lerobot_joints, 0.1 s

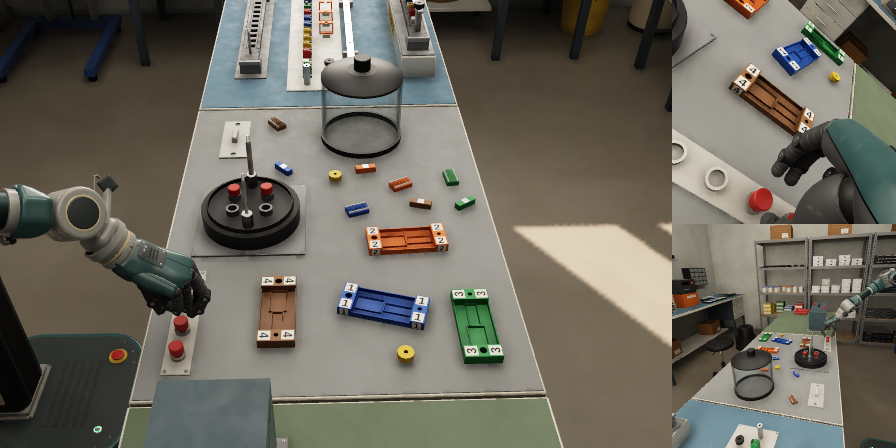R joints 86 85 -118 114 -141 34 -122, 455 -350 60, 0 0 -100, 100 1 0, 32, tips 15 24 124, 24 70 125, 6 70 125, -10 40 66, -22 39 59. Torso joints 789. Base. Camera 690 -1077 832, 1 76 -65, 100 -1 0
{"j1.pos": 85.9, "j2.pos": 84.6, "j3.pos": -118.4, "j4.pos": 114.4, "j5.pos": -140.9, "j6.pos": 34.0, "j7.pos": -121.7, "grip.pos": 33, "thumb_x.pos": 14.7, "thumb_y.pos": 23.5, "thumb_z.pos": 124.2, "index_x.pos": 23.7, "index_y.pos": 70.3, "index_z.pos": 125.2, "middle_x.pos": 6.3, "middle_y.pos": 70.4, "middle_z.pos": 125.1, "ring_x.pos": -9.9, "ring_y.pos": 40.3, "ring_z.pos": 66.2, "little_x.pos": -21.6, "little_y.pos": 38.8, "little_z.pos": 59.2, "t1.pos": 789.5, "forward.pos": 0.0, "left.pos": 0.0, "turn_left.pos": 0.0}

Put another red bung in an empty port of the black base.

{"j1.pos": 84.0, "j2.pos": 83.0, "j3.pos": -118.6, "j4.pos": 113.4, "j5.pos": -145.0, "j6.pos": 33.6, "j7.pos": -117.9, "grip.pos": 27, "thumb_x.pos": 14.7, "thumb_y.pos": 27.5, "thumb_z.pos": 124.2, "index_x.pos": 23.7, "index_y.pos": 67.3, "index_z.pos": 125.2, "middle_x.pos": 6.3, "middle_y.pos": 66.9, "middle_z.pos": 125.1, "ring_x.pos": -10.0, "ring_y.pos": 40.4, "ring_z.pos": 66.4, "little_x.pos": -21.4, "little_y.pos": 39.5, "little_z.pos": 59.0, "t1.pos": 789.4, "forward.pos": 0.0, "left.pos": -0.1, "turn_left.pos": 0.0}
